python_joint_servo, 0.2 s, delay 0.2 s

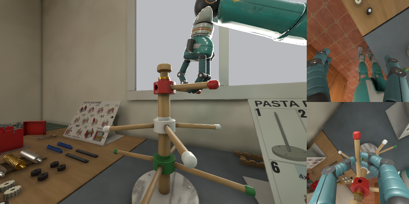R joints 83 88 -42 113 -77 100 44, 415 -316 303, 25 4 -97, -96 -7 -25, 8, tips 0 -12 144, 12 13 146, -12 13 146. L joints 94 65 -68 109 -78 94 -24, 419 179 189, -1 0 -100, 0 -100 0, 126, tips 0 75 145, 12 -74 147, -12 -74 147. Torso joints 486. Base. Head -31 0. Camera 186 -46 256, 86 -51 0, -51 -86 0
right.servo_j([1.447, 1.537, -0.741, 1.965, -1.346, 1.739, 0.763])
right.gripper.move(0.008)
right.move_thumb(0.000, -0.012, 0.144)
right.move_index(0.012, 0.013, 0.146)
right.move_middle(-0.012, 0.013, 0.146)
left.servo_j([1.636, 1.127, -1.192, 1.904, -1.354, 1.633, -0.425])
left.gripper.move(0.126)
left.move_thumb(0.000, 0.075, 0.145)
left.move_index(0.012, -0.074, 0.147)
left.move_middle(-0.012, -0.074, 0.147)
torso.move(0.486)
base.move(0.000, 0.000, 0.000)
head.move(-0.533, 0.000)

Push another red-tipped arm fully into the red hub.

right.servo_j([1.439, 1.535, -0.739, 1.973, -1.344, 1.728, 0.744])
right.gripper.move(0.000)
right.move_thumb(0.000, -0.007, 0.142)
right.move_index(0.012, 0.010, 0.145)
right.move_middle(-0.012, 0.008, 0.145)
